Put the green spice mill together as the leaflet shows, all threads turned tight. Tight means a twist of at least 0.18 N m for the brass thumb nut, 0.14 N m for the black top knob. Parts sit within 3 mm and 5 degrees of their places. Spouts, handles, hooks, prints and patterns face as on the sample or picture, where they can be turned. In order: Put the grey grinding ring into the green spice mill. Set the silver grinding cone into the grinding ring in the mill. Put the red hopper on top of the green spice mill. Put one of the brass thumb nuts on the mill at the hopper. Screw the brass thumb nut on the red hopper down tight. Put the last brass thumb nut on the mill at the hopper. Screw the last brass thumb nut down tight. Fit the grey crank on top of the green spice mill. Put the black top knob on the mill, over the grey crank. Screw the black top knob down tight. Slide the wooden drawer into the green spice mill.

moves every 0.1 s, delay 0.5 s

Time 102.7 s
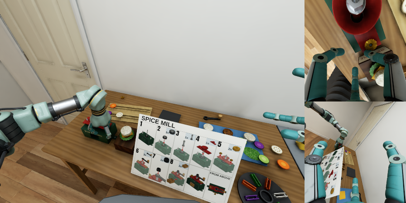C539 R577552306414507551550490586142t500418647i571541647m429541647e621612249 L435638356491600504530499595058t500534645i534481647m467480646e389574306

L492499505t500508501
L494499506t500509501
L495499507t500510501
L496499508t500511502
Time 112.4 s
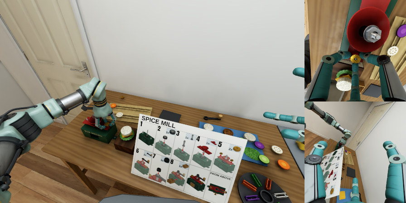C539 R577551306414507551550490586142t500418647i571541647m429541647e622611249 L435638368496600501451497587024t500521647i518490646m483490647e396578310

L500498499500512500500t500473485i469518476m533518474
L500498499500511500500t500471483i467519473m536519470
L500498499500509500500
L500498499499507500500t500471482i468520473
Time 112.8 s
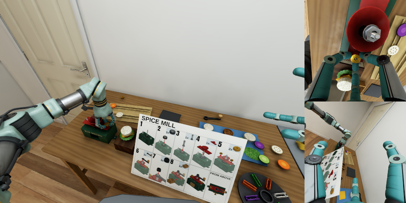C539 R577551306414507551550490586142t500418647i571541647m429541647e622611249 L435638368496600501455497589020t500519646i515491646m485492646e396578310

L501498498499505500500i469521473m537517471
L501498498500504500500
L501498498500504500500i469522473m538516470
L500498498500505500500
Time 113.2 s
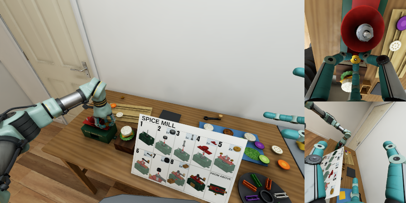C539 R577551306414507551550490586142t500418647i571541647m429541647e622611249 L435638368496600501467498594019t500518646i513490645m484493646e396577310

L500498498500507500500
L500498498500509500500
L500498498500510500500
L499498498499511500500t500473484i471523475m535512474
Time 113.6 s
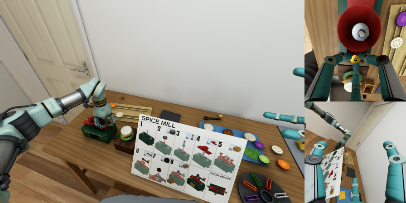C539 R577551306414507551550490586142t500418647i571541647m429541647e622611249 L435638368496600501472498596019t500518646i513490645m484493646e396577310

L499498499499511500500t500479489i478520482m530507482
L499498499500511500500i479521483m530505483
L499498498500509500500t499477487i476523479m533507478
L499498498500507500500t499474485i473525475m536508475
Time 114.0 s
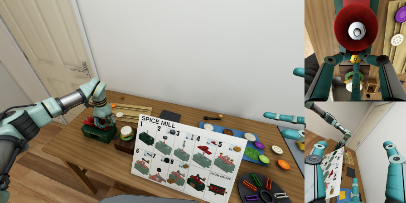C539 R577551306414507551550490586142t500418647i571541647m429541647e622611249 L435638368497600501481498598018t500518645i513489645m485495645e396576310

L499498498500505500500t499472483i470527471m539510471
L499498498500504500500m539509471
L499498498500504500500t499472483i470528471
L498498498500504500500i471528471m539508471
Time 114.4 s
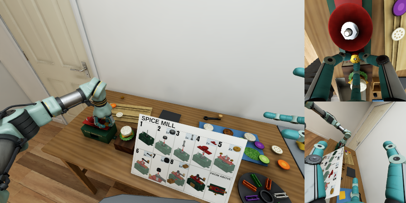C539 R577551306414507551550490586142t500418647i571541647m429541647e622611249 L435638368497600501494499600019t500518645i513488646m484496646e396575310

L498498498500504500500
L499499498500499500500t499472483i471529472m539507472
hold
Li472529471m540506471
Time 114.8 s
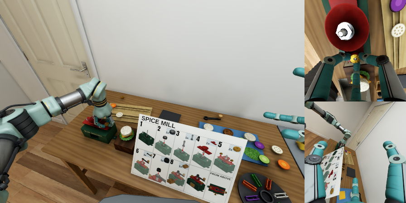C539 R577551306414507551550490586142t500418647i571541647m429541647e622611249 L436638368497600501500499600018t500518645i513488645m485496645e396575310

hold
hold
L497497499t499480489i477522481m530509480
L496496499500498500500t500494497i492507496m509502496
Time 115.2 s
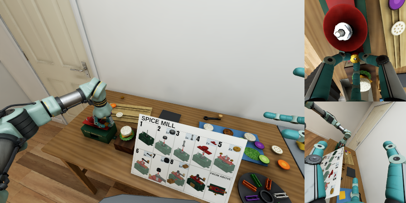C539 R577551306414507551550490586142t500418647i571541647m429541647e622611249 L436638368497600501502499600018t500518645i514488646m485496645e396575310

L496496499501493500500t500501500i500499500m499500500
L496497499501486500500t500502500i501499500m498499500
L497498499501478500500t500503500i503499500m498498500
L498498499501472499500t500503500i503499500m499498499
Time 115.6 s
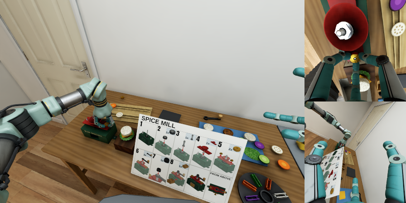C539 R577551306414507551550490586142t500418647i571541647m429541647e622611249 L436638368497600501500499600018t500518645i515489646m486495645e396575310

L499499499501468499500
L499499499501469500500
L499499499501477500500t500499500
Lm501501499
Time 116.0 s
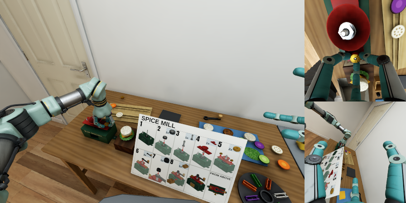C539 R577551306414507551550490586142t500418647i571541647m429541647e622611249 L435637368497600501491499600024t500521646i516488646m482494646e395575310

L500499499
hold
hold
Lm501502499
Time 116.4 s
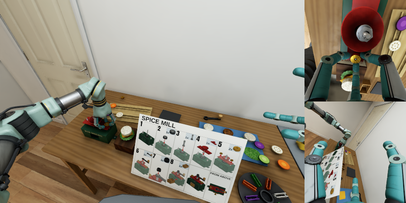C539 R577551306414507551550490586142t500418647i571541647m429541647e622611249 L435637368497600501456498590029t500523646i518487646m481491646e396577310

hold
L499489499t500508500i508497500m492495500
L499472498501498500500t500512500i511496500m487491500
L498455497506491499500m488491501
L497447495514481497500t500507500i506498500m494494501
L490451488518470495500
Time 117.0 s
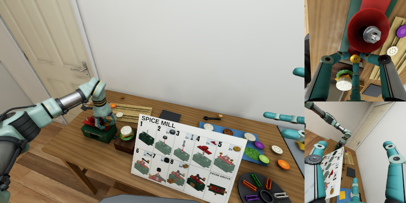C539 R577551306414507551550490586142t500418647i571541647m429541647e622611249 L435637368497600501450497587028t500522646i519487646m481492645e396578310

L479461479515463494500t500501501m500499501e466493474
L468474470509458494500e465495470
L461485464503457493500
L458493461501457493500
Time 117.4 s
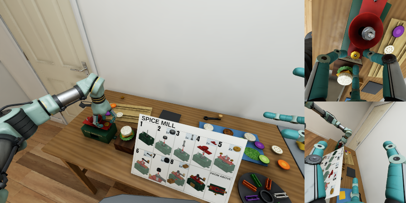C539 R577551306414507551550490586142t500418647i571541647m429541647e622611249 L435628368497600505446494584050t500533646i528483646m470484646e392572308

L458496461500459494500
L461497464500463495500
L467497470500470496500
L477497478500479497500
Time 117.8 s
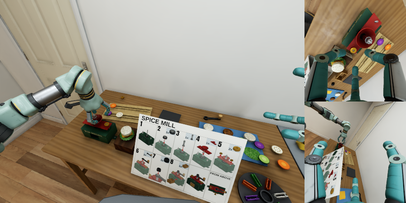C539 R577551306414507550550490586142t500418647i571541647m429541647e622611249 L428615362497598520415487551054t500535647i530483646m469482647e380570298

L488498488
hold
hold
hold
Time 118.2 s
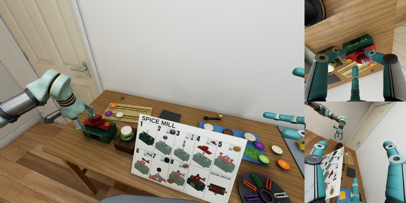C539 R577551306414507551550490586142t500418647i571541647m429541647e622611249 L414614349495598519400494506054t500535647i530483646m469482647e369571285

hold
hold
hold
L500498498
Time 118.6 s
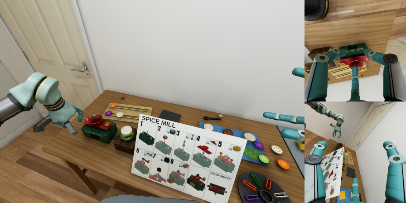C539 R577551307414507551550490586142t500418647i571541647m429541647e622611250 L409614345494598519400496492054t500535647i530483646m469482647e367571282

hold
hold
hold
B500501498
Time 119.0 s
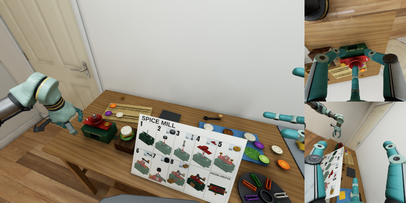C539 R577551306414507551550490586142t500418647i571541647m429541647e622611249 L409614345494598519400496493054t500535647i530483646m469482647e367571282

B498504493
L500499499 B496509486
B493515478
B491520470
B488525463
B487530456
